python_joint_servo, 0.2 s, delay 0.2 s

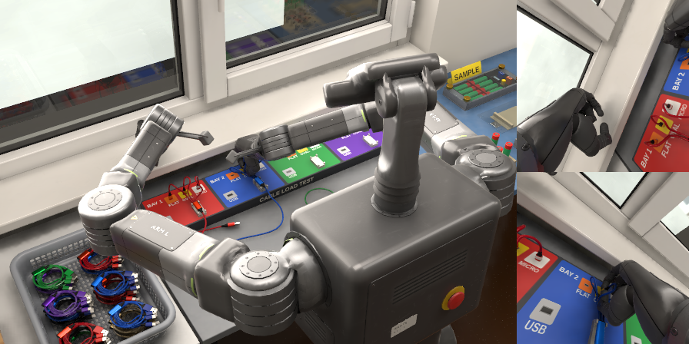R joints 84 24 -104 83 33 -59 89, 618 -89 31, 14 1 -99, 99 -9 14, 0, tips 16 42 104, 19 57 110, 7 45 63, -10 43 56, -22 42 51. L joints 85 25 -87 70 51 -52 22, 687 122 120, 20 23 -95, -87 49 -7, 5, tips 17 -32 106, 18 -61 108, 7 -43 74, -10 -40 66, -21 -39 59. Torso joints 244. Base. Camera -482 551 1160, 64 -39 -67, -52 -85 0
right.servo_j([1.460, 0.416, -1.823, 1.449, 0.576, -1.029, 1.562])
right.gripper.move(0.000)
right.move_thumb(0.016, 0.042, 0.104)
right.move_index(0.019, 0.057, 0.110)
right.move_middle(0.007, 0.045, 0.063)
right.move_ring(-0.010, 0.043, 0.056)
right.move_little(-0.022, 0.042, 0.051)
left.servo_j([1.482, 0.430, -1.517, 1.222, 0.886, -0.914, 0.390])
left.gripper.move(0.005)
left.move_thumb(0.017, -0.032, 0.106)
left.move_index(0.018, -0.061, 0.108)
left.move_middle(0.007, -0.043, 0.074)
left.move_ring(-0.010, -0.040, 0.066)
left.move_little(-0.021, -0.039, 0.059)
torso.move(0.244)
base.move(0.000, 0.000, 0.000)

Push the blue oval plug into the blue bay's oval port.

right.servo_j([1.474, 0.414, -1.830, 1.432, 0.615, -1.004, 1.494])
right.move_thumb(0.018, 0.041, 0.103)
right.move_index(0.019, 0.052, 0.104)
right.move_middle(0.007, 0.043, 0.070)
right.move_ring(-0.010, 0.042, 0.060)
right.move_little(-0.021, 0.041, 0.055)
left.servo_j([1.482, 0.430, -1.517, 1.221, 0.887, -0.914, 0.390])
left.move_thumb(0.018, -0.032, 0.106)
left.move_middle(0.007, -0.044, 0.074)
